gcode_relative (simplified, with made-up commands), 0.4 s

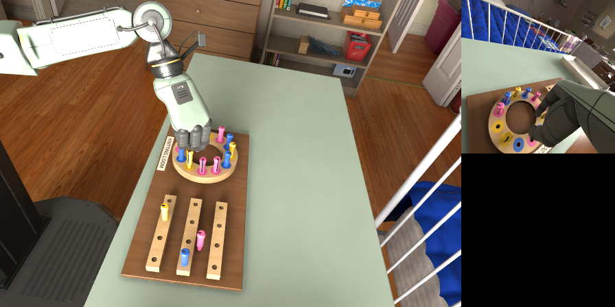R 480 70 78, 0 16 -99, 64 -76 -12, 10, tips 19 35 149, 21 78 150, 8 52 90, -13 48 80. Camera 573 -467 582, 0 71 -70, 98 13 13

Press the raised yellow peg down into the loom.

G91 G1 X-1.4 Y2.0 Z-3.1 A1.6 B-0.3 C-9.4 S10.0
